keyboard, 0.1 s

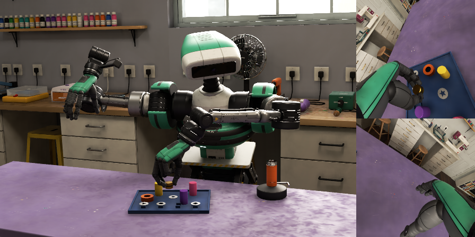R -335 340 1885, 0 100 0, -55 0 -84, 96, tips 15 -12 123, 21 106 124, 4 106 125, -13 107 122, -28 104 102. L -46 510 1598, 0 100 0, 97 0 22, 16, tips 15 -30 124, 24 -59 126, 7 -63 125, -10 -40 60, -21 -40 54. Base. Camera 1401, -1 19 98, 100 3 0

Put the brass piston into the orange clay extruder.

L> d12 r18 w2 q2 x15 ring 0 0 -1
